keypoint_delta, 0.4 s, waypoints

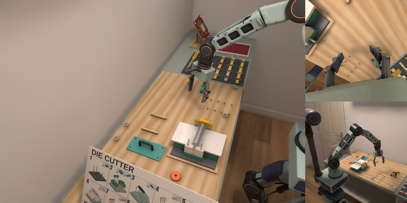R 203 712 877, -7 99 11, -53 -13 84, 98. Base. Camera 1657, -3 65 76, 100 4 0

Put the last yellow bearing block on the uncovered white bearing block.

R512535654425490465513505499 B500500500
